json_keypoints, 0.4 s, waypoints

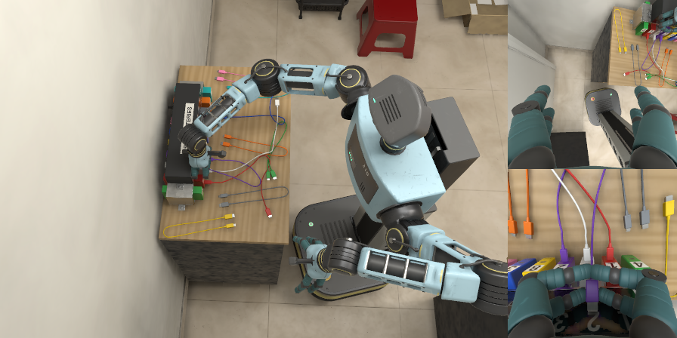R 555 -231 885, -5 2 -100, 29 96 0, 0, tips 19 -6 104, 19 4 102, -19 12 107, -19 -13 107. L 344 228 1154, 29 -21 -93, -21 -97 15, 112, tips 19 66 131, 19 -66 131, -19 -66 131, -19 66 131. Base. Camera 522 477 2435, -8 -39 -92, -97 22 -1
{"right": {"points": [561.2, -232.5, 1004.8, 552.2, -240.2, 884.9, 558.1, -221.0, 884.9], "thumb": [18.6, -5.6, 103.8], "index": [18.6, 4.1, 102.1], "middle": [-18.6, 12.4, 107.1], "ring": [-18.6, -12.9, 106.9]}, "left": {"points": [309.3, 253.2, 1265.5, 330.3, 164.3, 1163.6, 358.2, 291.4, 1143.5], "thumb": [18.6, 66.1, 131.0], "index": [18.6, -66.1, 131.0], "middle": [-18.6, -66.1, 131.0], "ring": [-18.6, 66.1, 131.0]}, "base": [0.0, 0.0, 0.000]}

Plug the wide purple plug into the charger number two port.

{"right": {"points": [528.2, -212.7, 1005.4, 519.1, -224.0, 885.6, 524.8, -198.5, 885.6], "thumb": [18.6, -12.8, 108.0], "index": [18.6, 12.6, 107.1], "middle": [-18.6, 13.8, 107.5], "ring": [-18.6, -14.3, 107.3]}, "left": {"points": [309.5, 253.1, 1265.5, 330.5, 164.2, 1163.5, 358.3, 291.3, 1143.5]}, "base": [0.2, 0.0, 0.000]}
